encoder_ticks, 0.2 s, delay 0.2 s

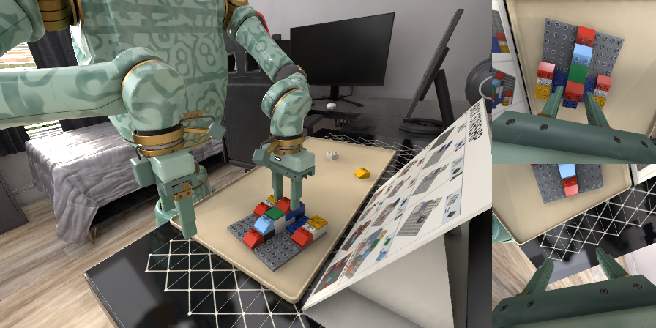R joints 55 44 -71 110 96 -110 13, 401 -199 136, -1 0 -100, 99 -10 -1, 80. L joints 49 9 -65 78 80 -113 -1, 445 32 74, 0 0 -100, -99 10 0, 41. Torso joints 389. Base. Camera 730 -321 372, -69 59 -42, 67 74 -7
2676,2551,1235,3301,3145,802,2191,80,2601,2153,1307,2939,2955,766,2033,41,389,0,0,2048

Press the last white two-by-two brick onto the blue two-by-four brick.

2675,2550,1235,3300,3144,802,2190,80,2608,2198,1314,3015,3009,714,2079,41,389,0,0,2048
